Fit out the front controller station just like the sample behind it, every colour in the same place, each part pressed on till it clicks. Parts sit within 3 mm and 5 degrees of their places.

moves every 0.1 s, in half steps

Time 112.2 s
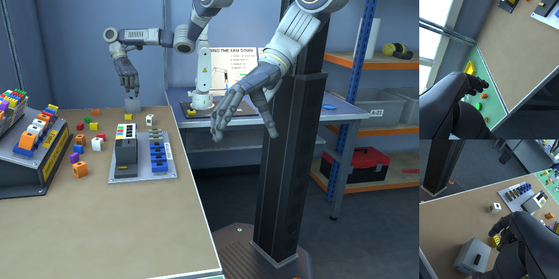C524 R420590570500600499560500420044t515506624i515586625m507543574r490540566l479539560e476538583 L518561393507592462598500519096t515512623i521394624m504394625r487393622l472396602e540557475

hold
R502516498
R502540498t500501500i500497500
R502550498t500504500i500494500
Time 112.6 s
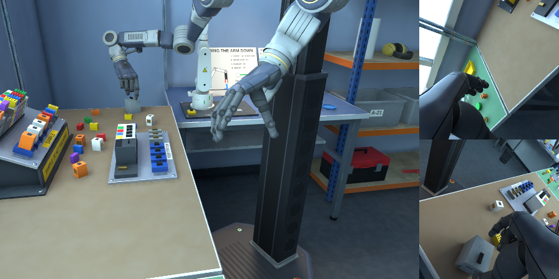C524 R420595569500600500560500420043t515506624i515586625m507543574r490540566l479539560e475538582 L518561393507592462598500519096t515512623i521394624m504394625r487393622l472396602e540557475

R502548500i500494500
R502532500t500504500i500494500
Rt500504500i500495500
Ri500500501
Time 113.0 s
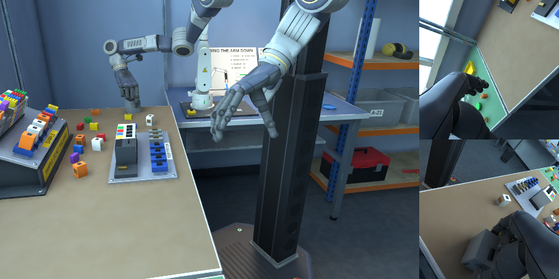C524 R420602569500600500560500420035t515511624i515579625m507543574r490540566l479539560e474540580 L518561393507592462598500519096t515512623i521394624m504394625r487393622l472396602e540557475

Rt500503500i500501500
Ri500496500
Rt501516498i501482497m500500498r500500498l500500498
R504478496t502530494i503469492m500500497r500500497
R504448492500502500500t504537490i505464488m500500497l501500497
